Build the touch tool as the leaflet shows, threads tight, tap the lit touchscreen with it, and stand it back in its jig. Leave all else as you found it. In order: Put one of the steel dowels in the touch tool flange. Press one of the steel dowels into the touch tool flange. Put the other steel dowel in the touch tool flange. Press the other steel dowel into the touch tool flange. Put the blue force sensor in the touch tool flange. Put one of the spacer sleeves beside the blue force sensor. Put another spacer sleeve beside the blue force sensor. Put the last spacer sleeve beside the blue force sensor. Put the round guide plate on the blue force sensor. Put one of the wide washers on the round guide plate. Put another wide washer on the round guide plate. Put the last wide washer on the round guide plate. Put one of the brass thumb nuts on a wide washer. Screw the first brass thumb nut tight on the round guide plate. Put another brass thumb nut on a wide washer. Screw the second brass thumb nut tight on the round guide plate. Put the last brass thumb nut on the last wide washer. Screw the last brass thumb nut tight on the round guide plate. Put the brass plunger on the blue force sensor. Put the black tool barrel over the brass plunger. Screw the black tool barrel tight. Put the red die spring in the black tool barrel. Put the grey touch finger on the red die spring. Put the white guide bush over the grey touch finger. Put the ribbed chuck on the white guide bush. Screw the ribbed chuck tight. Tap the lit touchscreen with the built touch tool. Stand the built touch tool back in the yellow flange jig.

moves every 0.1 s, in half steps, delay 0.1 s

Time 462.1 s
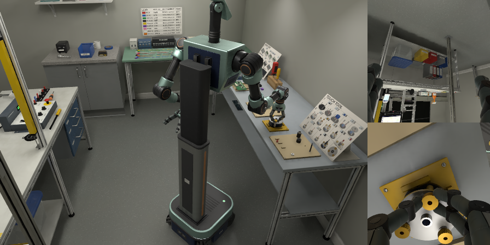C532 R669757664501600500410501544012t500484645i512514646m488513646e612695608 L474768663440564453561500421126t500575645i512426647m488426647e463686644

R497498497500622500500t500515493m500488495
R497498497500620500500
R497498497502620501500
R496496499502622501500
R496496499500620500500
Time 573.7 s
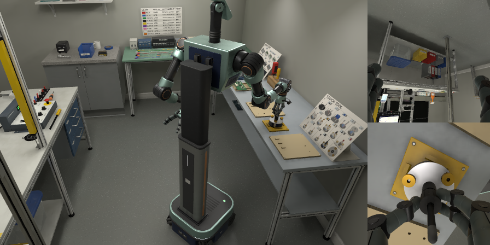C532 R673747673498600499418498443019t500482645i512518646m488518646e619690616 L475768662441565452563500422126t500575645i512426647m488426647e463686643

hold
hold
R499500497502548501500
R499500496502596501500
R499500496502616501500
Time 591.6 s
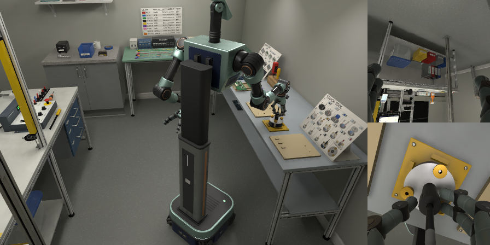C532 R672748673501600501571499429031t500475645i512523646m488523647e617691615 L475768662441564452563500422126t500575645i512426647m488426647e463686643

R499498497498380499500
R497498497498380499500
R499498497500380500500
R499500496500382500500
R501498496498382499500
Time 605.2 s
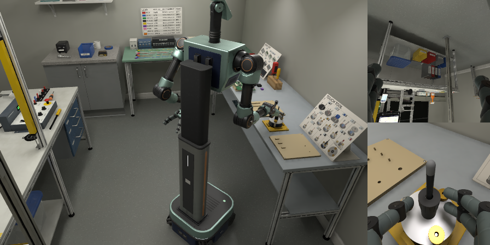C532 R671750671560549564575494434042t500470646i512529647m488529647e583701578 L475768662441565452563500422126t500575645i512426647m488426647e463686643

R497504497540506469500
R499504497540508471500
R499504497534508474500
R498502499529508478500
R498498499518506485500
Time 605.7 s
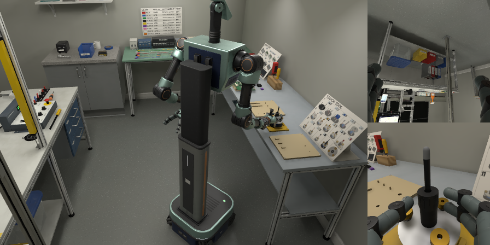C532 R671751671571509570570498429042t500470646i512529647m488529647e584701583 L475768662441565452563500422126t500575645i512426647m488426647e463686643

R498498499509502493500
hold
hold
R504502501499500502500t500501500i500499500m500499500
R505506504t500507498i500494498m500494498
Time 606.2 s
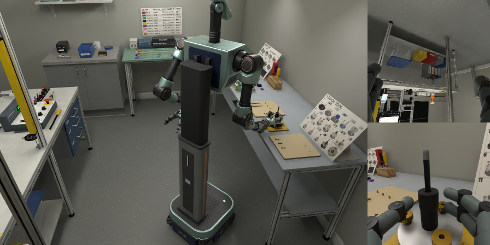C532 R670750671572501569569500428042t500470646i512529647m488529647e585701585 L475768662441565452563500422126t500575645i512426647m488426647e463686643

Rt500504500i500496500m500496500
Rt500505500i500495500m500495500
Rt500503501i500496501m500496501
Rt500504500i500495500m500495500
Rt500505500i500495500m500495500
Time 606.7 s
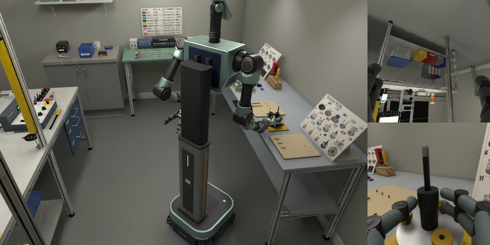C532 R671751671572502569569500428029t500476645i512523647m488523647e586701585 L475768662441565452563500422126t500575645i512426647m488426647e463686643

Rt500505500i500495500m500494500
Rt500499500i500499500m500495500
Rt500509497i500492498m500493498
Rt500523490i500483493m500484493
Rt500534482i500474488m500475488
Rt500534481i500474488m500475488
Ri500474488m500475488
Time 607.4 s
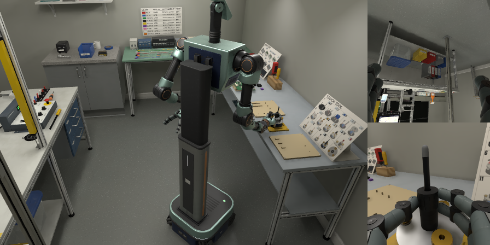C532 R671751672573502569569500427021t500480645i512519646m488518646e586701585 L475768662441564452563500422126t500575645i512426647m488426647e463686643

Rt500533482
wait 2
R499488497
R499472497
R499448497
R497428497501498498500
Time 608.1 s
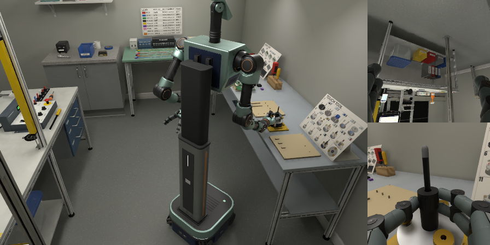C532 R671746671572503569569500428021t500480645i512519646m488518646e583701583 L475768662440564452563500422126t500575645i512426647m488426647e463686643

R478424484501488498500
R460430469503474499500
R445444456503462499500
R437452449503456499500
R432458447503452499500
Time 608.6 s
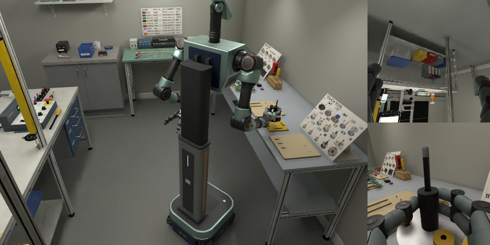C532 R659732662551503586586500449021t500480645i512519646m488518646e579697562 L475768662441564452563500422126t500575645i512426647m488426647e463686643

R419454440503444499500
R409450433501436498500
R412454436501438498500
R429460448503450499500
R450470466504464499500
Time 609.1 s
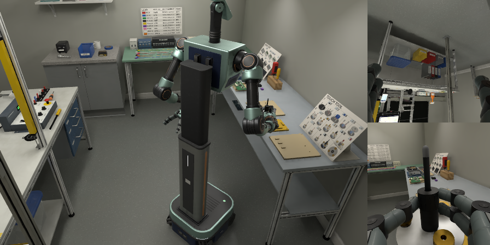C532 R639722648508502600600499492021t500480645i512519646m488518646e591682536 L475768662441564452563500422126t500575645i512426647m488426647e463686643

R469480481503478499500
R486488493502490501500
hold
hold
R500496500501500498500
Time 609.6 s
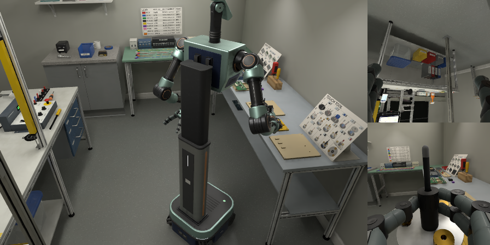C532 R635720645497501600600499503021t500480645i512519646m488518646e594679533 L475768662441564452563500422126t500575645i512426647m488426647e463686643

hold
hold
B500500497
B498499492
B495497487
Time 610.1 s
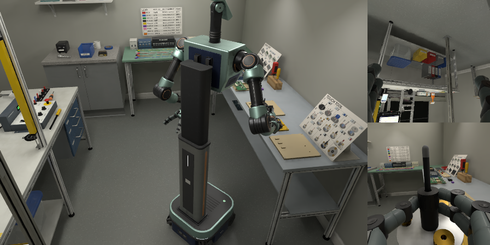C532 R635720644498502600600499502021t500480645i512519646m488518646e594679532 L475768662440564453562500421126t500575645i512426647m488426647e463686644

R498496499 B492495481
B490494476
B488493470
B487492465
B485491460
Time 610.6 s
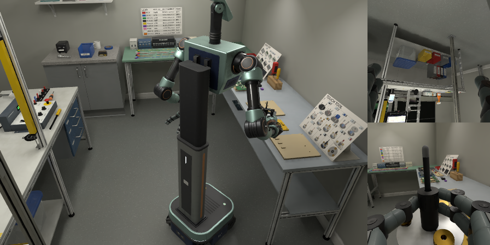C532 R636720629508501600600499492021t500480645i512519646m488518646e584679521 L478768662436564458554500416126t500575645i512426647m488426647e465686644

B483491455
B481490450
B479489446
B477487441
B475486438
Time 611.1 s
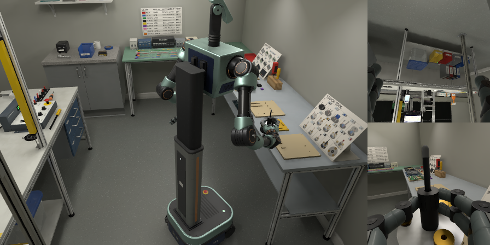C532 R633720599526502597597499474021t500480645i512519646m488518646e562679502 L484768660429564471538500407126t500575645i512426647m488426647e468686645

B475486435
B472485429
B471485426
B470484424
B470484421
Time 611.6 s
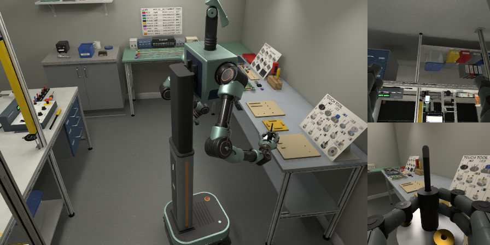C532 R621720559549501587587499451021t500480645i512519646m488518646e527679483 L492768656424564490513500401126t500575645i512426647m488426647e472686645

B468483418
B467483416
B467483416
B466483413
B465482411
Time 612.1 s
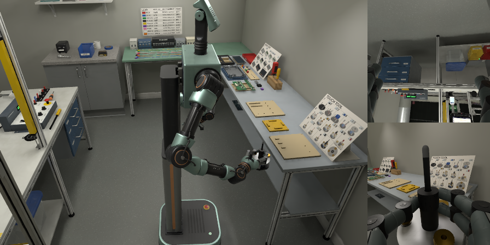C532 R593720517573501568568499427021t500480645i512519646m488518646e482679473 L499768648425564513483500401126t500575645i512426647m488426647e477686645

B464481408
B464481409
B463482408
B464482410
Rt500532484i500473488m500474488 B465482411
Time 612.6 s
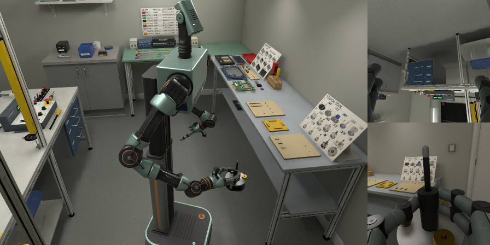C532 R550720484591501541541499409021t500480645i512519646m488518646e431679478 L503768638433564536452500412126t500575645i512426647m488426647e482686642

B465482409
B465482409
B465482411
B466482413
B467483417
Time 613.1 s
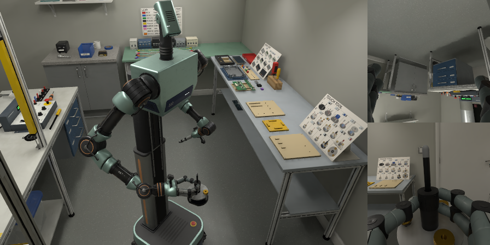C532 R501720467599501510510499401021t500480645i512519646m488518646e385679499 L505768628448564556427500432126t500575645i512426647m488426647e485686638

B468483419
B469484422
B471485425
B472485427
B473485429
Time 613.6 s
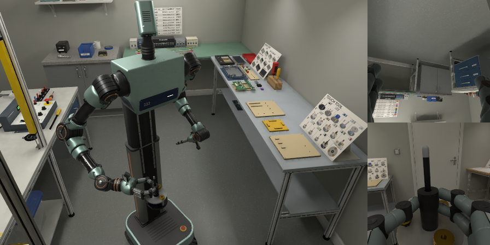C532 R450720466598501480480499402021t500480645i512519646m488518646e353679528 L503768618467564569410500457126t500575645i512426647m488426647e487686634

B474486433
B476487439
B478488443
B479488446
B481490451
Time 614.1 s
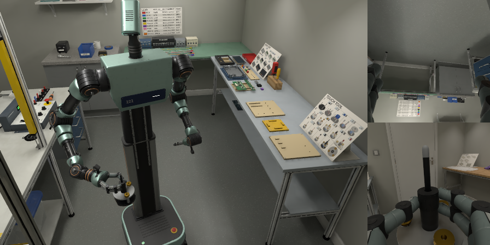C532 R419720473592501461461499408021t500480645i512519646m488518646e333679556 L500768612481564574403500475126t500575645i512426647m488426647e488686630

B483491457
B485492461
B488492467
B490493472
B491495477
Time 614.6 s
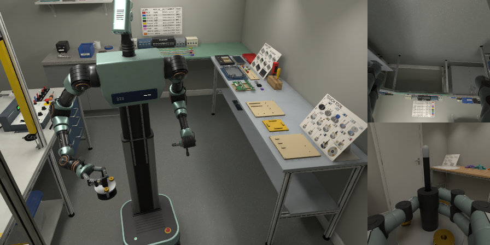C532 R399720482586501449449499414021t500480645i512519646m488518646e325679576 L498768608491565576401500489126t500575645i512426647m488426647e488686628

B493496482
B495497487
B497498493
B500499495
B505497489
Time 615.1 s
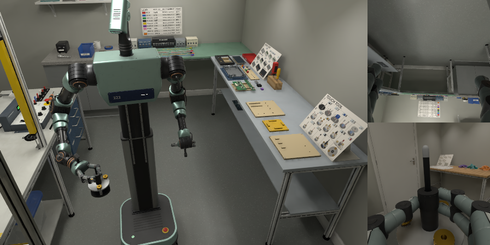C532 R392720485584501445445499416021t500480645i512519646m488518646e323679582 L497768607494565576400500493126t500575645i512426647m488426647e488686627

B511494475
B517490461
B521487449
B525483438
B528481429
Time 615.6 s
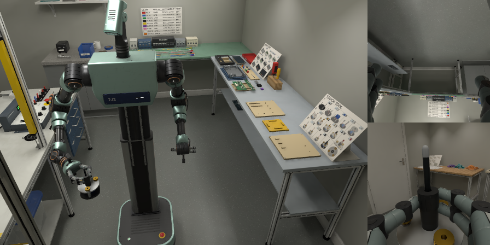C532 R371720481573502432432499427021t500480645i512519646m488518646e320679588 L496768583508565576401499510126t500575645i512426647m488426647e490686608

B530480425
B531479422
B531479423
B529480426
B527482431
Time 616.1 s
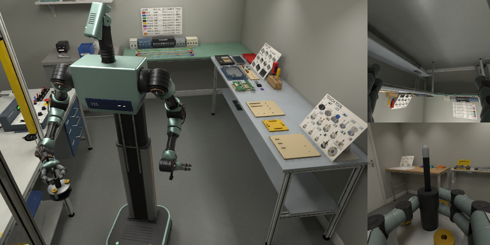C532 R340720482554502416416499446021t500480645i512519646m488518646e316679599 L485768550526564572406500535126t500575645i512426647m488426647e486686572

B523484440
B519488451
B515491463
B509495479
hold
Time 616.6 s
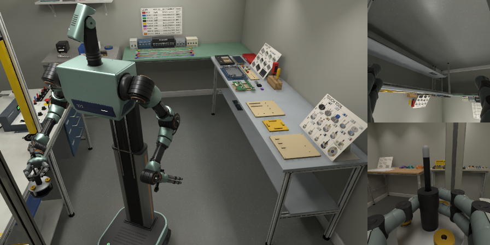C532 R319720487540502408408499460021t500480645i512519646m488518646e316679607 L475768531538564567413500549126t500575645i512426647m488426647e479686553

B500500498
Rt500531484i500472487 B500500499
B501499498
B502499496
B503499495
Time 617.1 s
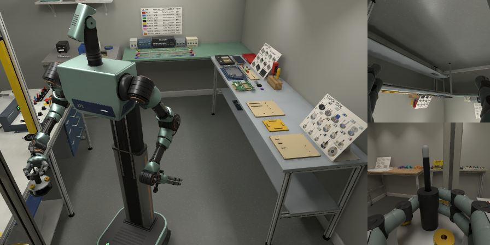C532 R319720488539501408408499461021t500480645i512519646m488518646e316679607 L475768530538565566413500550126t500575645i512426647m488426647e478686552

B503498494
B503498493
B503498492
B504498491
B504498490
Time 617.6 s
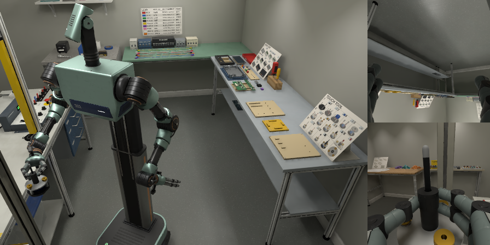C532 R316720489536501407407499464021t500480645i512519646m488518646e316679608 L472768527540565565415500552126t500575645i512426647m488426647e477686549

B504497489
B505497488
B505497488
B506497487
B506496486
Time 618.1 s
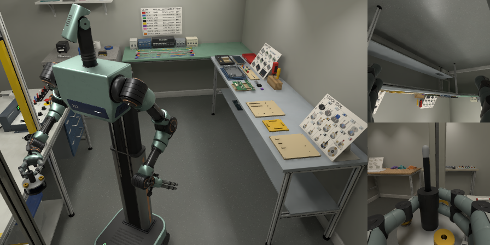C532 R311720490532501405405499468021t500480645i512519646m488518646e316679610 L469768522543564564417500556126t500575645i512426647m488426647e474686544

B506496485
B506496484
B507496483
B507496483
B507496483
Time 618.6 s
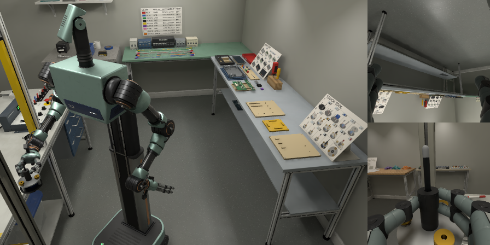C532 R304720494527501404404499473021t500480645i512519646m488518646e316679613 L464768516546565561420500561126t500575645i512426647m488426647e470686537

B507496483
B507496482
B508496482
B508495482
B508495481
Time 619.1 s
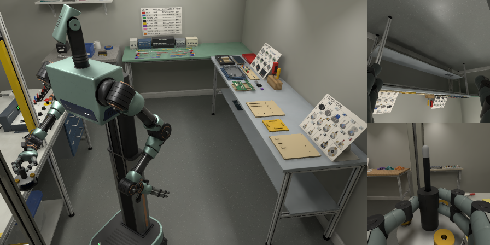C532 R297720497520501402402499480021t500480645i512519646m488518646e317679616 L458768510550565558425500566126t500575645i512426647m488426647e466686530

B507495481
B508495481
B508495481
B508496481
B507496481
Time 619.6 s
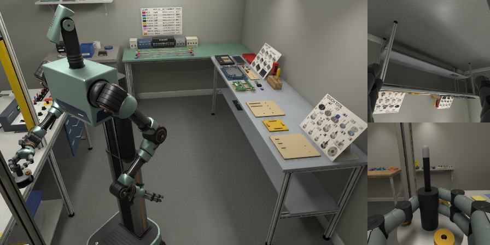C532 R290720502514501401401499486021t500480645i512519646m488518646e318679619 L451768503554564554429500571126t500575645i512426647m488426647e460686523

B507495482
B508495482
B508496482
B507496482
B507496483
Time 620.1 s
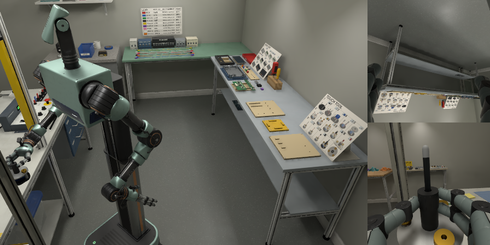C532 R283720507507501400400499493021t500480645i512519646m488518646e319679621 L444768498557564551434500575126t500575645i512426647m488426647e455686517

B507496483
B507496484
B506496484
B506496485
B506496486
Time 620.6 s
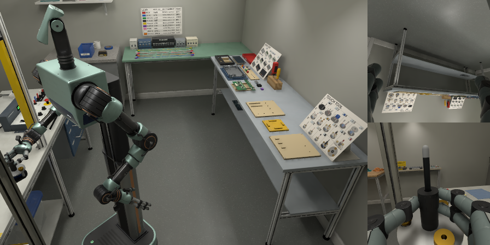C532 R277720512501501400400499499021t500480645i512519646m488518646e320679624 L437768493560564547439500579126t500575645i512426647m488426647e449686512

B506497487
B505497487
B504497488
B504497489
B504498491
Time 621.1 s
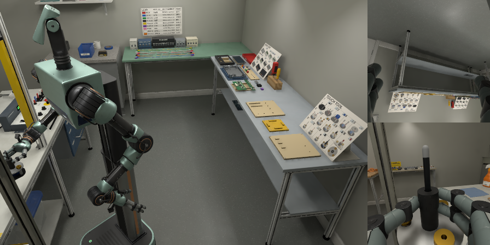C532 R273720515497502400400499503021t500480645i512519646m488518646e320679626 L433768490562564544442500582126t500575645i512426647m488426647e445686508

B504498492
B503498492
B503498493
B503499494
B502499495
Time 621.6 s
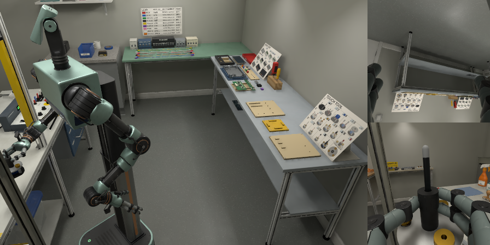C532 R271720518494501400400499506021t500480645i512519646m488518646e321679627 L429768488563564543444500583126t500575645i512426647m488426647e442686506

B501499496
hold
hold
B502499496
B508496482
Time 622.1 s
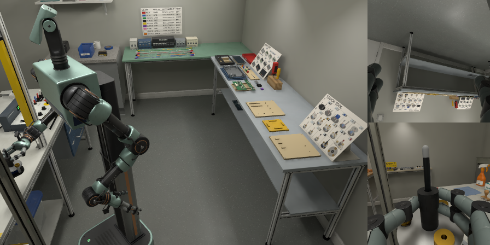C532 R270720519493501400400499507021t500480645i512519646m488518646e321679627 L428768487564565542446500584126t500575645i512426647m488426647e441686505

B515491464
B521487449
Rt500531485i500471486 B523485443
B523485445
B517489459
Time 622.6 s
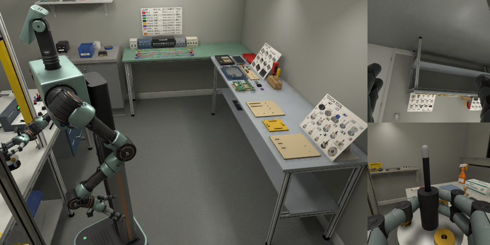C532 R255720536475502403403499525021t500480645i512519646m488518646e325679633 L404768476571564530461500592126t500575645i512426647m488426647e423686492

B509494477
hold
hold
hold
hold
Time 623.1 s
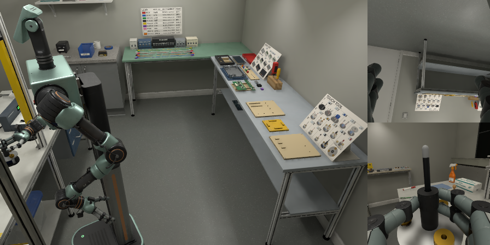C532 R255720539473501404404498527021t500480645i512519646m488518646e327679635 L403768476571565528464500593126t500575645i512426647m488426647e419686490

hold
hold
hold
hold
hold
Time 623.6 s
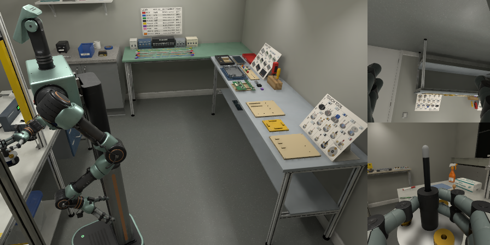C532 R254720539473501404404499527021t500480645i512519646m488518646e326679635 L402768476571564528464500593126t500575645i512426647m488426647e419686490

hold
hold
hold
R494494500493508495500
R486490497485518488500
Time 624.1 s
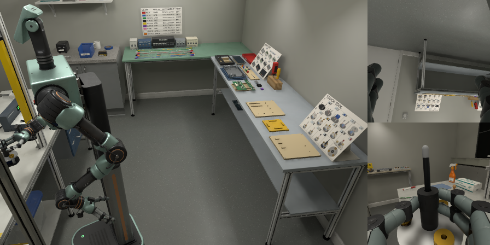C532 R253720539471500404404500529021t500480645i512519646m488518646e327680634 L402768476571564528464500593126t500575645i512426647m488426647e419686490

R478486497474532478500
R468480493464544471500
R464478494457550466500
R460478493454552463500
R460478493449548463500
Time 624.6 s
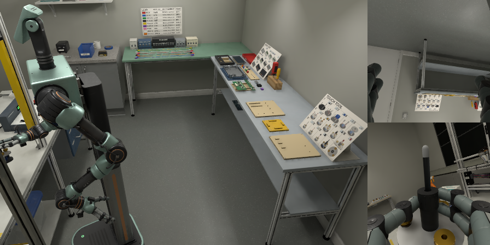C532 R244716539436485424426537556021t500480645i512519646m488518646e340686620 L402768476571565528464500593126t500575645i512426647m488426647e419686490

R458476492447546465500
R454474493443542463500
R449472495441536463500
R436466497439528462500t500530485m500472487
R423460497438516464500
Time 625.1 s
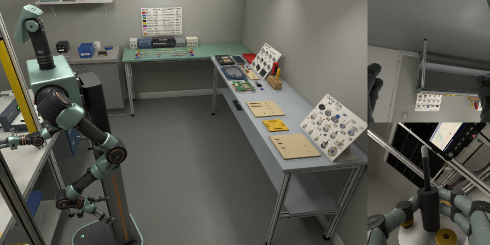C532 R230710538410484460466583545021t500481645i512519646m488519646e348692598 L402768475571565528464500593126t500575645i512426647m488426647e419686490

R414458498447498469500
R409456500460484474500
R410458503476472477500
R415456502484466480500
R421458502489466482500
